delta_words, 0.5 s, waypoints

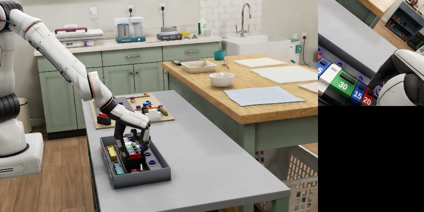R -109 536 1312, 0 100 2, 97 -1 25, 22, tips 22 34 177, 22 92 178, 10 64 89, -14 61 80, -31 59 72. Base. Camera 605, -1 27 96, 100 5 0

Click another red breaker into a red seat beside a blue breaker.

R left 1 up 1 tipaway 0 close 5t500502500i500499500m500500500r500500499l501500500 B500500500
